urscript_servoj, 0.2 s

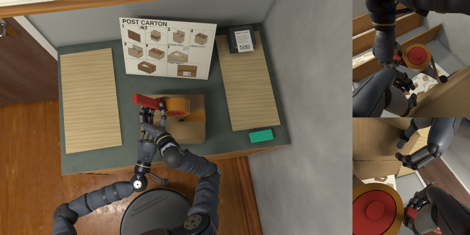R joints 24 28 -3 141 18 -91 -96, 526 -294 1108, 86 -51 0, 42 71 -57, 17, tips 15 29 124, 21 60 124, 3 62 126, -13 64 120, -28 63 109. L joints 50 2 -91 98 -48 -54 92, 462 -254 968, 66 -58 -47, -35 32 -88, 12, tips 17 -41 119, 21 -65 123, 4 -71 124, -12 -74 122, -28 -76 109. Torso joints 672. Base. Camera 263 -237 2034, 20 -11 -97, -45 -89 0
servoj([0.4245, 0.4840, -0.0564, 2.4609, 0.3064, -1.5829, -1.6759]) # right
rq_move(210) # right
set_thumb([0.015, 0.029, 0.124]) # right
set_index([0.021, 0.060, 0.124]) # right
set_middle([0.003, 0.062, 0.126]) # right
set_ring([-0.013, 0.064, 0.120]) # right
set_little([-0.028, 0.063, 0.109]) # right
servoj([0.8790, 0.0293, -1.5894, 1.7190, -0.8362, -0.9455, 1.6036]) # left
rq_move(224) # left
set_thumb([0.017, -0.041, 0.119]) # left
set_index([0.021, -0.065, 0.123]) # left
set_middle([0.004, -0.071, 0.124]) # left
set_ring([-0.012, -0.074, 0.122]) # left
set_little([-0.028, -0.076, 0.109]) # left
set_torso([0.672])
set_base([0.000, 0.000, 0.0000])

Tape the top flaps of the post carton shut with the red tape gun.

servoj([0.5076, 0.4031, -0.2748, 2.3860, 0.1231, -1.6098, -1.6704]) # right
rq_move(249) # right
set_thumb([0.023, 0.062, 0.110]) # right
set_index([0.020, 0.055, 0.123]) # right
set_middle([0.005, 0.052, 0.121]) # right
set_ring([-0.013, 0.061, 0.119]) # right
set_little([-0.029, 0.058, 0.108]) # right
servoj([0.8739, 0.0331, -1.5926, 1.7158, -0.8463, -0.9430, 1.6118]) # left
rq_move(200) # left
set_thumb([0.015, -0.026, 0.124]) # left
set_index([0.021, -0.071, 0.125]) # left
set_middle([0.004, -0.073, 0.125]) # left
set_ring([-0.012, -0.070, 0.122]) # left
set_little([-0.028, -0.072, 0.109]) # left
set_base([0.000, 0.000, 0.0001])
